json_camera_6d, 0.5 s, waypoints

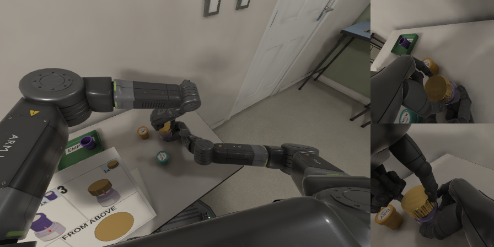R -82 41 637, -83 16 53, 21 -79 58, 38, tips 15 10 125, 15 83 126, 6 44 73, -10 40 65, -21 39 58. L -95 11 595, -1 59 81, 99 11 -6, 34, tips 16 -12 124, 16 -77 125, 6 -45 62, -10 -42 56, -22 -42 51. Base. Camera 567, 1 -59 -81
{"right": {"position": [-0.082, 0.041, 0.637], "rotation": [-0.511, -0.596, -0.620, 0.213, -0.786, 0.580], "gripper": 0.038, "thumb": [0.015, 0.010, 0.125], "index": [0.015, 0.083, 0.126], "middle": [0.006, 0.044, 0.073], "ring": [-0.010, 0.040, 0.065], "little": [-0.021, 0.039, 0.058]}, "left": {"position": [-0.095, 0.011, 0.595], "rotation": [0.123, -0.801, 0.586, 0.992, 0.107, -0.062], "gripper": 0.034, "thumb": [0.016, -0.012, 0.124], "index": [0.016, -0.077, 0.125], "middle": [0.006, -0.045, 0.062], "ring": [-0.010, -0.042, 0.056], "little": [-0.022, -0.042, 0.051]}, "base": [0.000, 0.000, 0.000]}

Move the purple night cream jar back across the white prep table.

{"right": {"position": [-0.082, 0.041, 0.638], "rotation": [-0.511, -0.595, -0.620, 0.212, -0.787, 0.580], "gripper": 0.043, "thumb": [0.015, 0.007, 0.125], "index": [0.015, 0.086, 0.126], "middle": [0.006, 0.044, 0.075], "ring": [-0.010, 0.040, 0.066], "little": [-0.021, 0.039, 0.059]}, "left": {"position": [-0.095, 0.019, 0.605], "rotation": [0.123, -0.801, 0.586, 0.992, 0.106, -0.063], "gripper": 0.019, "thumb": [0.018, -0.039, 0.119], "index": [0.017, -0.050, 0.118], "middle": [0.006, -0.044, 0.063], "ring": [-0.011, -0.043, 0.056], "little": [-0.022, -0.042, 0.051]}, "base": [0.000, 0.000, 0.000]}
